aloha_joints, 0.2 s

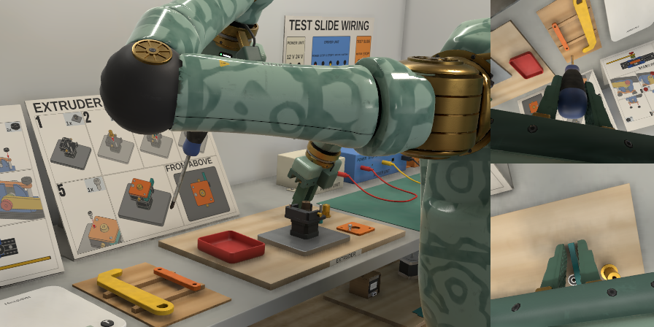R joints 85 38 -92 93 -146 81 38, 596 -192 34, 39 -1 -92, 1 -100 1, 17. L joints 101 62 -60 131 -139 132 161, 426 261 291, 38 0 -92, 56 79 24, 29. Torso joints 288. Base. Camera -304 951 450, 66 -71 -22, -73 -69 4
[1.759, 1.083, -1.055, 2.295, -2.423, 2.308, 2.804, 0.26, 1.492, 0.660, -1.607, 1.625, -2.541, 1.419, 0.668, 0.15, 0.288, 0.000, 0.000, 0.000]

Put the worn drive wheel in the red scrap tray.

[1.759, 1.084, -1.054, 2.296, -2.423, 2.308, 2.804, 0.00, 1.538, 0.670, -1.605, 1.687, -2.530, 1.474, 0.661, 0.15, 0.288, 0.000, 0.000, 0.000]
